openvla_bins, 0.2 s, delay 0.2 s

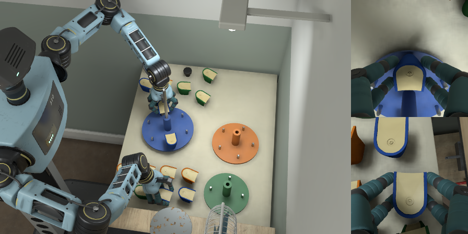R -40 283 1610, 42 59 69, -29 81 -51, 41, tips 19 -27 132, 19 30 132, -19 25 131, -19 -24 131. L -50 -44 1793, 4 55 83, 98 -20 8, 30, tips 19 23 129, 19 -23 130, -19 -30 131, -19 30 131. Base. Camera 1537, -4 -54 -84

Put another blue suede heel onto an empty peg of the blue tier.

126 116 117 128 126 125 52 128 126 129 128 131 130 128 132 132 128 125 131 120 109 123 128 114 106 128 128 128 128 128 129 129 128 130 128 128 126 128 128 128 128
